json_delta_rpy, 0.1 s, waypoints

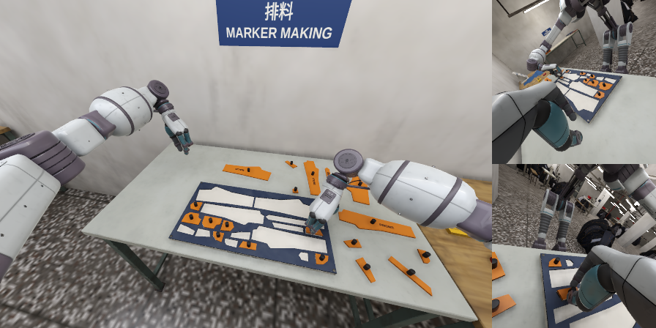R 587 -161 48, -5 5 -100, -78 62 7, 1, tips 21 42 153, 24 72 155, 9 55 81. L 785 424 175, -4 -6 -100, 43 90 -7, 13, tips 21 -35 154, 23 -81 155, 9 -54 92. Base. Camera 220 17 604, 76 15 -63, 20 -98 0

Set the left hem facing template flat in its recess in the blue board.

{"right": {"position": {"x": 0.0, "y": 0.0, "z": -6.0}, "rotation": {"roll": 0.0, "pitch": 0.1, "yaw": -0.7}, "grip": 0.00, "thumb": {"thumb_x": 1.0, "thumb_y": 5.6, "thumb_z": -1.3}, "index": {"index_x": 0.9, "index_y": -5.8, "index_z": -1.8}, "middle": {"middle_x": 0.0, "middle_y": -0.5, "middle_z": 0.2}}, "left": {"position": {"x": -0.2, "y": 0.4, "z": -1.1}, "rotation": {"roll": -0.4, "pitch": 0.0, "yaw": -0.3}, "thumb": {"thumb_x": -0.1, "thumb_y": -0.1, "thumb_z": 0.0}, "index": {"index_x": -0.1, "index_y": 0.1, "index_z": 0.0}, "middle": {"middle_x": -0.8, "middle_y": -0.1, "middle_z": -0.4}}, "base": {"forward": -0.8, "left": -0.6, "turn_left": 0.0}}
